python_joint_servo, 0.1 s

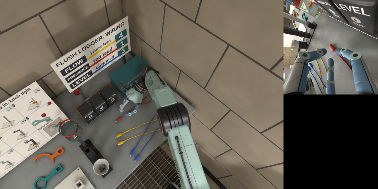R joints 31 63 54 46 88 46, 562 -155 51, 4 77 -64, -4 -64 -77, 26, tips 0 -21 146, 18 11 146, -18 10 146. Torso joints 280. Base. Camera 200 61 995, 34 -33 -88, -72 -70 -1
arm.servo_j([0.541, 1.098, 0.947, 0.812, 1.541, 0.808])
arm.gripper.move(0.026)
arm.move_thumb(0.000, -0.021, 0.146)
arm.move_index(0.018, 0.011, 0.146)
arm.move_middle(-0.018, 0.010, 0.146)
torso.move(0.280)
base.move(0.000, 0.000, 0.000)

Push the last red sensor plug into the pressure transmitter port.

arm.servo_j([0.527, 1.089, 0.984, 0.819, 1.512, 0.798])
arm.move_thumb(0.000, -0.020, 0.146)
arm.move_index(0.018, 0.010, 0.146)
arm.move_middle(-0.018, 0.010, 0.147)
